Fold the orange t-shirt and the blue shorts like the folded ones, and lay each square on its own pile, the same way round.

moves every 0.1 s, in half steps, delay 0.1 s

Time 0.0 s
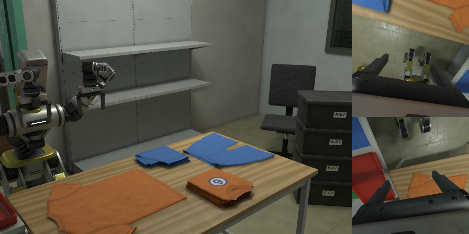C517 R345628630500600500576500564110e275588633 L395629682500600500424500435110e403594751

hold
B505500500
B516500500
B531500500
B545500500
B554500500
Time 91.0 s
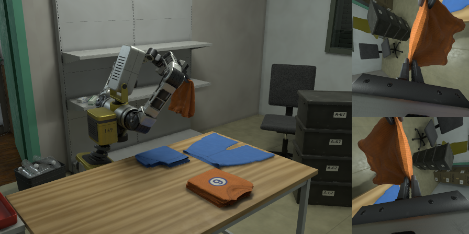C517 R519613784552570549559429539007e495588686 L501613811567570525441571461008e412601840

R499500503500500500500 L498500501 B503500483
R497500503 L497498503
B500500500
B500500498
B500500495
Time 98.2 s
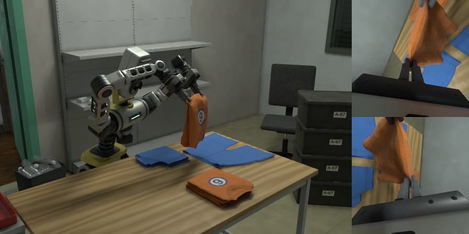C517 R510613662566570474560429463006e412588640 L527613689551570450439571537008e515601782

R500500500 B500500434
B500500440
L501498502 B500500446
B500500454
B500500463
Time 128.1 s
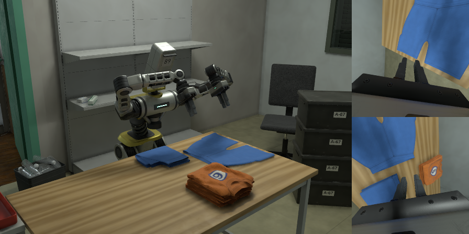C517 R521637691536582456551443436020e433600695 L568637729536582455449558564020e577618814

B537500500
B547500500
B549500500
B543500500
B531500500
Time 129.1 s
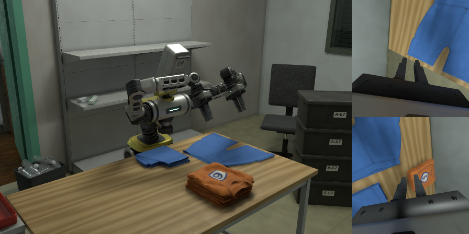C517 R539637671536582456551443436020e450600676 L585637708536582455449557564020e594618794

hold
R502510499503500503525 L507512497503500503525
R506524498507500506500 L517524493507500506500
R508534494509500507500 L524532490509500507500
R508536494510500509500 L526536489510500509500
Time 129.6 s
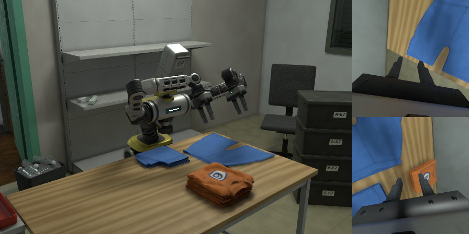C517 R540640670534584458553446434045e452602674 L588640707534584458447554566045e595620793

R510538494511498511500 L530540490513500510500
R510542494513498510500 L534544488513498510500
R510548494515500511500 L536548487513498510500
R512550493515500511500 L535550485514500512500
R515552494514500512500 L539554484516500513500
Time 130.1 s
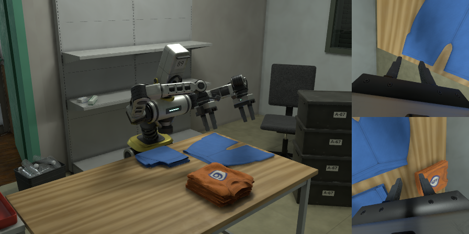C517 R542652669525592469558460429045e459607672 L597652704525592469442540571045e596625788

R514554492514500514500 L541554485516500513500
R512554493516498513500 L540554486515500511500
R512552493516498513500 L540554486515498511500e493516466
R512552493515500511500 L539554484515498511500e490516459
R512550493515500511500 L540552486514500512500e488518455
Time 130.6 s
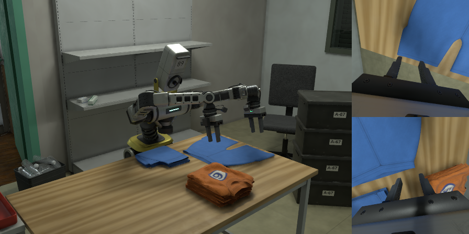C517 R546665667515597482562476425045e466614670 L606665700515597482438524575045e595630780

R512548493514500512500 L536550487514500512500
R510544494513500510500 L533544486513498510500
R510540494511498511500 L531540487512498508500
R508538494510498509500 L528538489510500509500
R509532496509500507500e521516504 L525532492509500507500
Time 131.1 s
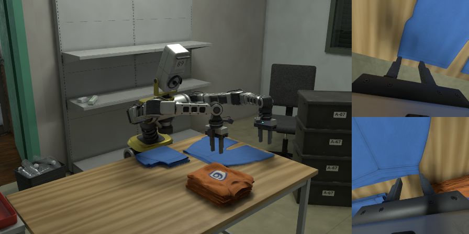C517 R549679665504600495564494424045e476624669 L617679696504600496436506577045e588636764

R506526498509500505500 L521526493509500505500
R504514498 L511514495
R502506499501500502500 L504506498
hold
hold
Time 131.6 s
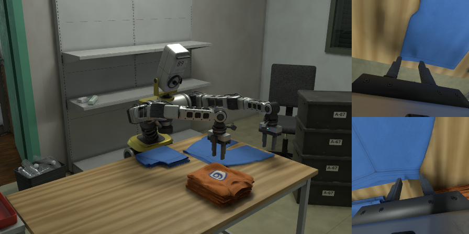C517 R550683664500600500565500424045e478625670 L620684695500600500436500577045e583638757

R499506498 L501506497
R499512498 L499512498
R500518500 L499518498
R501522502 L500520500
R501524502 L500522500
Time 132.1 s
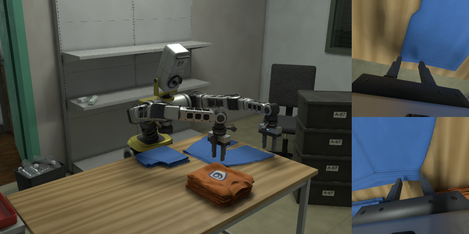C517 R550686664500600500565500424045e478627669 L620687695500600500436500577045e584640757

R500526500 L499524498
R500526500 L499524498
R500524500 L499522498
R500518500 L499518498
R498514501 L499514498
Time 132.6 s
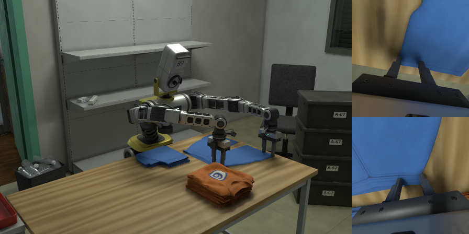C517 R550693665500600500565500424045e479630669 L620693695500600500436500577045e584643757

R498510501 L500508500
hold
hold
R500506500500500500497 L500506500500500500497
hold
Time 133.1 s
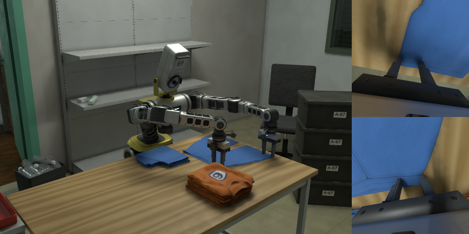C517 R550694665501600500565500424042e479630668 L620694695500600500436500577044e585643758

R500506500501500502497
L500506500501500502497
R500506500500500500497
L502506499500500500497
R500506500500500500497
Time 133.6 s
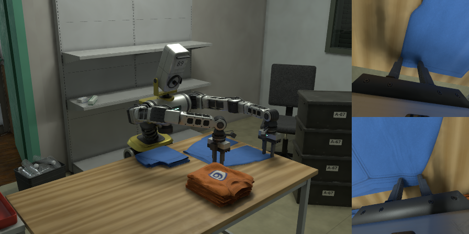C517 R550694665500600500564500424037e479630668 L620694695500600500436500577037e584643757

L502506499500500500497
R500508500500500500497
L502506499500500500497
R499506498501500502497
L502506499500500500497
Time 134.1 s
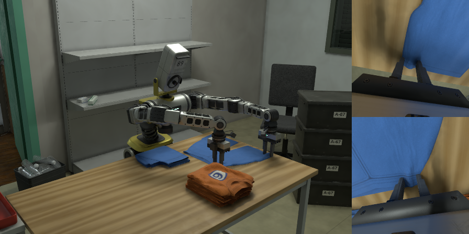C517 R550694665500600500564500423028e479630668 L620694695500600500436500577031e584643757

R499508498500500500497
L502506499500500500497
R500506500500500500497
L502506499500498500497
R499508498501500502497
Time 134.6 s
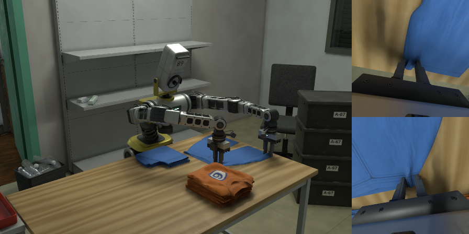C517 R550694665501600500564499423023e478630668 L620694695500600500436500576023e584643757

L502506499500500500497
R499506498500500500497
L502506499500500500497
R499508498500498500497
L502506499500500500497
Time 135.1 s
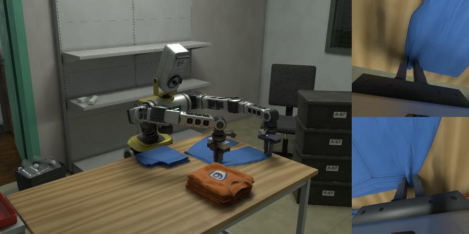C517 R550694665501600500565499424015e478630668 L620694695500600500435500576017e584643757

R499508498501500502497
L502506499500500500497
R500508500501500502497
L502506499500500500497
R499508498500500500497
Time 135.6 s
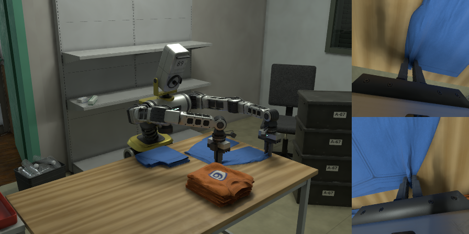C517 R550694665500600500565500424011e479630668 L620694695500600500436500576011e584644757

hold
R499508498
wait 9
R499498498498500501497 L501488502500500500497
R498486501 L499468503499500498500
R496480502497500499500 L498456505
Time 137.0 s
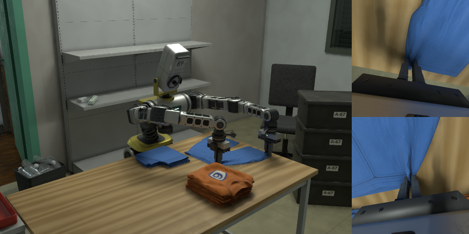C517 R550693665501600500564499424005e478629668 L619692695500600500436500576010e585642758

R497478503 L495452509
R495476504497500497500 L488452514499500498500
R492476508497500497506 L486450519e518470538
R491474510497500497500 L481450523497500499500e521470541
R490474513497500497500 L476452525e520474544
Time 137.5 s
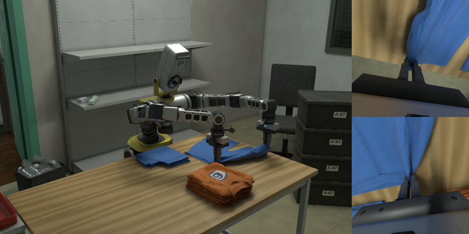C517 R549686666503600497564496424006e475625668 L617679698502600499436502576010e589635766

R486476514497500497500 L474452530
R486476514497500497500 L473452533497500499500
R485478517497500497500 L471454536497500499497
R486478519495500498500 L470456538497500499500
R485478517495500498500 L466456538
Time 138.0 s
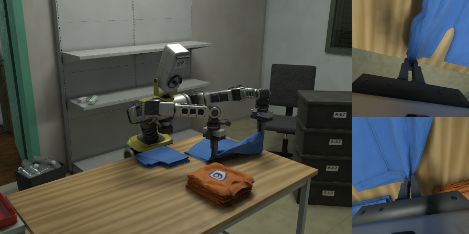C517 R545680670506600493564491424006e470620668 L609666707503600496436505576009e594629779

R483478518497500497500 L467456540499500498500
R482480520497500497500 L466458542499500498500
R482480520497500497500 L462462544497500499500e506478545
R482484520497500497500e480478504 L461468547e501470549
R481486521494500496500 L460474549499500498500e501474549
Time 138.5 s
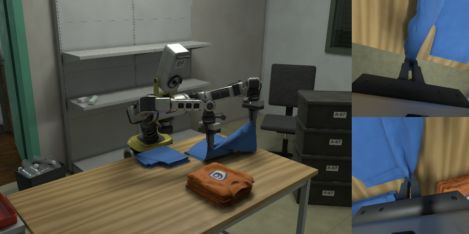C517 R541674676509599490564486424006e464615668 L599655718505600494436508576009e596624791

R481492523 L460484549e503488549
R481496523497500497500 L460492549498500501500e504498546
R482500520497500497500 L461502547498500501500
R482502520497500497500 L464508543499500498500
R483504518497500497500 L467512540499500498500
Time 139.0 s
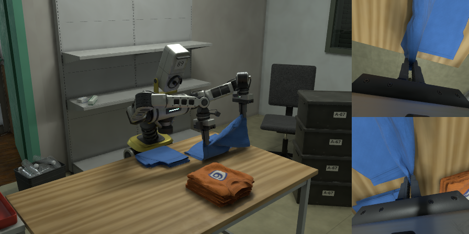C517 R536673682512598486563481425006e460612669 L588652731506600492436510576009e597623803

R487506516497500497500 L470516536
R489508515 L474520530
R489508511497500499500 L478520526500500500500
R491508510497500497500 L481518523
R493508509 L484516519
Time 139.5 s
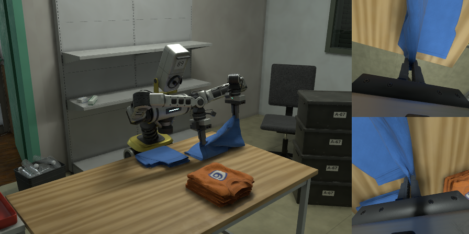C517 R532674685515597483563478426006e458612669 L581657740508599492436511576009e598626810

R495506504 L489510511500500500500
hold
L500500500
hold
hold
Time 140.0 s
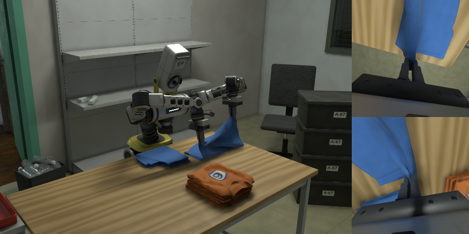C517 R532675686515597483563477426006e457612668 L579659742508599491436511576009e598627811

hold
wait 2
R497502503497500499500 L494506507
R494506507 L488514514
R492508508497500499500 L484520519501500502500
R491510510497500497500 L481524523
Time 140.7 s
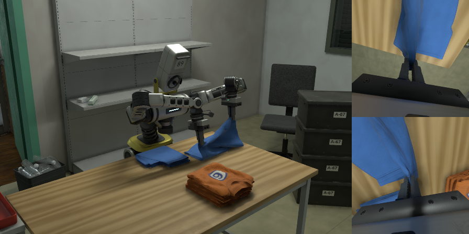C517 R531677688516597481563475426006e457612668 L577661744507599492436511576009e598628813

R491512510 L478526526503500501500e499504524
R490512513497500497500 L477530529503500501500
R488514514497500497500 L475534530
R488514514497500497500 L475536530503500503500
R488516514497500497500 L475540530
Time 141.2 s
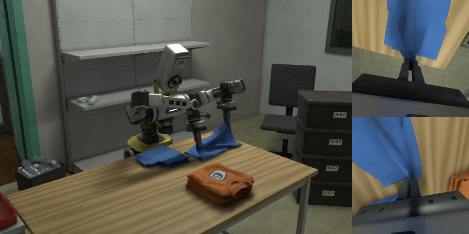C517 R528680691519596478562471427006e456611668 L571670752506600493436509576009e598631819

R488518512497500497500 L477544527503500503500
R489520511497500497500 L480544525
R493520509497500497500 L484544519
R494520507 L489544515503500501500
R495520504497502499500e508498503 L491542510503500503500
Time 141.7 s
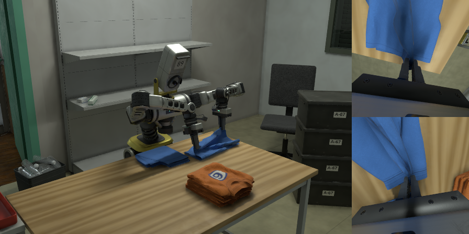C517 R525685694521595476561468428006e457612668 L566682758504600495436506576009e598636823

R498518501 L496538506
R498512501497500499500 L497530503
R498508501 L498516501
R500502500
hold
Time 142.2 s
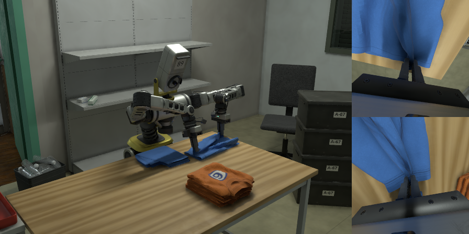C517 R525688694522594474561466428006e458612668 L565689759503600496435505576009e598639824

L500500500
R500500500500500500540 L500500500501500502540
R500500500503500503540 L501502502503500503540
R498500501510500509527 L499502503506500504540
R498500501515500511500 L498500501507500506511
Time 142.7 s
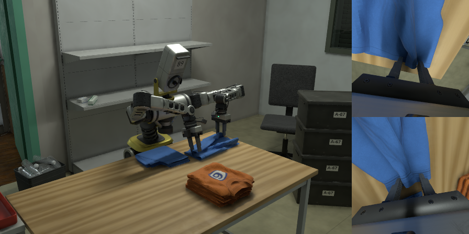C517 R525688694519596478562471427050e458613668 L565689759502600498435502576049e598639823

R499498503516500513500 L498500501507500506500
R499498503516500513500 L499500503507500506500
R499500503514500512500 L499500503507500506500
hold
hold
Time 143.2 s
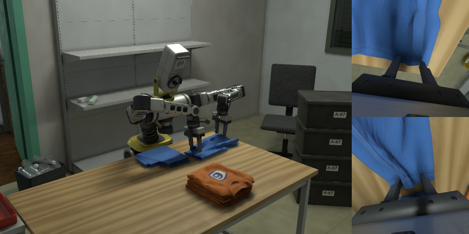C517 R525688695509599489564486424050e458616666 L565689759497600504435495576050e599639822

R500500500500500500500
R500500500
hold
hold
R494500507503500501500 L494500507503500501500
R487500516504500505500 L486500514503500503500
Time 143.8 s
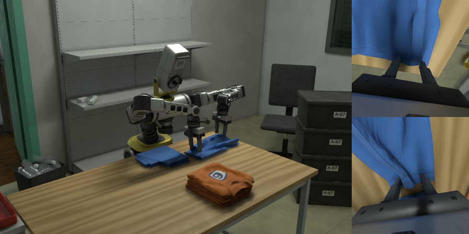C517 R524688695509599490564487424050e458616666 L564689760496600505435494576050e599639822

R482500520505500507500 L482500520506500504500
R483500522507500506500 L483500522507500506500
R482500525509500505500 L481500523507500506500e498494510
R480500525509500505500 L479500524507500506500
R480500525509500507500 L478500524509500507500
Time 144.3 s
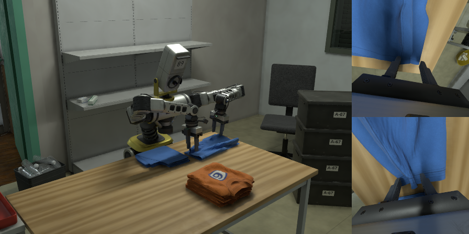C517 R519688701504600497564495424050e458616666 L559689766492599510436487576050e598638823

R482500525510500509500e503496503 L479500522510500509500
R484500524510500509500 L482500518510500509500
R485498521510500509500 L483498518509500507500
R486500519510500509500 L486498514509500507500
R491498515508500508500 L490498508508500508500
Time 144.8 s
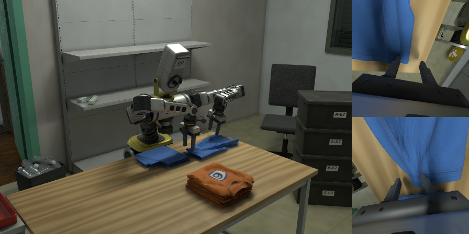C517 R515688708495600506564507424050e458616666 L554689771484597519437476574050e598638823

R495490513 L493492505
R494482511500500500500 L495484504
R495474509 L494474502
R497468508499500498500 L496468502
R500464504 L498464501
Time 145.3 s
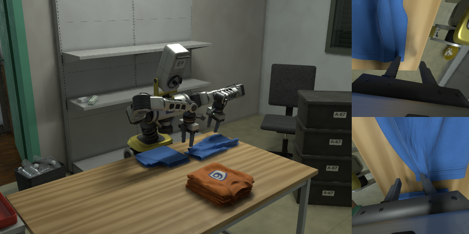C517 R513682710495600507564509424050e458614667 L553683772482596520438473574050e598637823

R500462504497500499500 L498464501
R499466503 L497468499
R499472503 L497474499
R501484502499500498500 L498484501
hold
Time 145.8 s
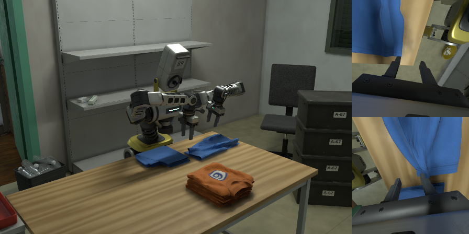C517 R513674711496600505564507424050e456611669 L552676772482596520438473574050e598634822

R500500500500500500500
hold
hold
R501502497 L501500497 B499500500
R503502497 L505500496 B498500500
R505500496 L505500496 B497500500
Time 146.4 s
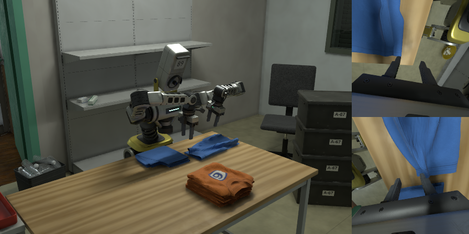C517 R513675711496600505564507424050e456611669 L552676772482596520438473573050e598634822

R508500492 L506502493 B495500500
R509500490 L507500491 B494500500
R509500490 L509500490 B493500500
R511500489 L512500486 B492500500
R512500486 L512500486 B491500500
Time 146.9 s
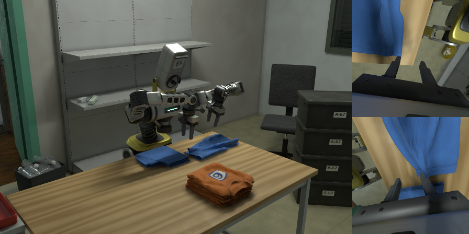C517 R513674711496600506564507424050e454612671 L552676772482596521438473573050e596634823

R513500484 L514500486 B490500500
R515500483 L515500483 B489500500
R517500482e505498502 L516500481e502492488 B488500500
R518500480 L516500481 B487500500
R517500478 L518500480 B486500500
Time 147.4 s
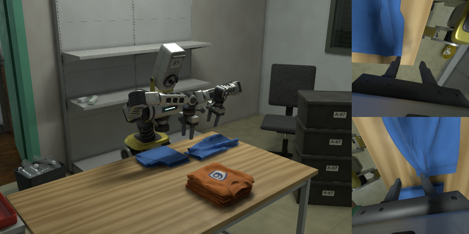C517 R514674711496600505564507424050e452612676 L552676771482596521438473573050e592633825

R519500477 L519500479 B486500500
R519500479 L521500476 B485500500
R521500476 L521500476 B484500500
R521500476 L521500476 B484500500
R522500474 L522500476 B484500501
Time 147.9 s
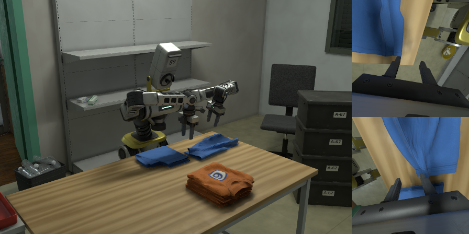C517 R513674711496600505564507424050e449614681 L552676772482596521438473573050e587633827

R523500473 L522500474 B484500501
R522500476 L522500474 B483500500
R522500476 L522500474 B483500500
R522500474 L522500474 B483500500
R522500474 L524500475500500500500 B483500500
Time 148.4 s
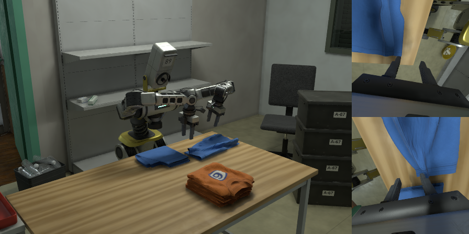C517 R514674711496600506565507424050e447616688 L552676771482596521438473573050e582633829

R522500474 L522500476e499494481 B483500500
R522500476 L521500476e498494479 B484500500
R521500476 L521500476e499496481 B484500500
R521500476 L521502476e499498483 B485500500
R519500479 L519500477 B485500500
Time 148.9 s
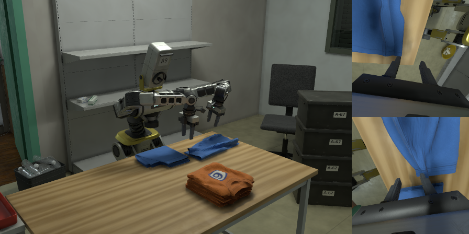C517 R514674711496600506564507424050e445618696 L552676772482596521438472573050e576633830

R519502479 L519500479 B486500500
R518500480 L518500480 B487500500
R516500481 L516500481 B488500500
R514500481 L515500483 B488500500
R513500484 L513500484 B489500500
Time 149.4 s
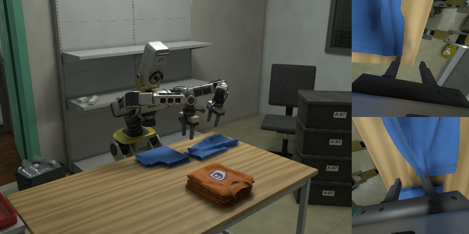C517 R514675711496600506564507424050e444620702 L552676772482596521438472573050e571633831

R514500486 L513500484 B491500500
R512500486e511496506 L512500486 B492500500
R511500489 L511500489 B493500500
R508498492 L508500492 B494500500
R506502493 L506502493 B495500500
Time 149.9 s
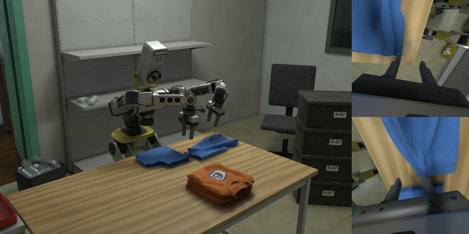C517 R514674711496600505564507424050e444620706 L552676771482596521438473573050e568633831

R506500493 L504500494 B496500500
L503500497 B497500500
hold
hold
hold
R510504502499500498496 L505500487497500497496
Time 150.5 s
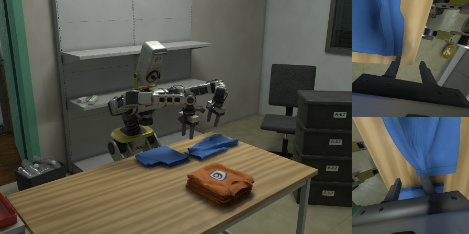C517 R514674711496600505565507424050e444620708 L552676772482596521438473573050e567633832

R520506507497500497500 L510502472491500493500
R528512510495500498496 L513506462487500490496
R528516510494500496500 L514510460486500488500
R525520509496500495496 L516514459486500486496
R525522507496500495500 L514516462483500485500
